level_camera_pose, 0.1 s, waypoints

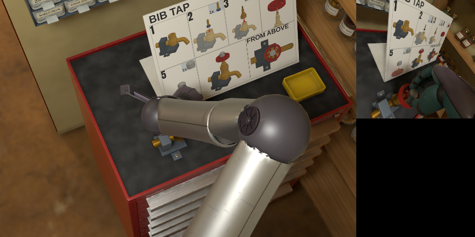R 48 1147 558, 0 100 0, 53 0 85, 13, tips 16 31 124, 24 59 125, 5 59 125, -10 41 57, -22 41 51. Base. Camera 1300, 3 90 43, 100 -4 0
R512787389500600500553500585013t500500500i500500500m500500500r500500500l500500500 B500500500

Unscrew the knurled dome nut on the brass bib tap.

R512787389500600500458500591000t501520493i498490496m501493496
